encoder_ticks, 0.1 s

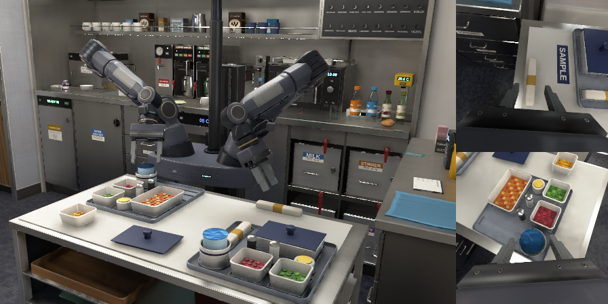R joints 26 36 66 131 89 -49 74, 411 -53 98, 50 22 -84, 41 -91 0, 72. L joints 47 34 57 111 97 -84 129, 429 378 88, 6 54 -84, 99 -10 0, 52. Torso joints 522. Base. Camera 1530 689 491, -90 -36 -26, -38 93 2
2347,2453,2795,3534,3060,1493,2885,72,2587,2438,2697,3313,3152,1088,3517,52,522,0,0,2048

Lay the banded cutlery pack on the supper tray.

2415,2377,2890,3530,3139,1517,2833,110,2586,2439,2696,3313,3151,1089,3518,52,523,0,0,2048
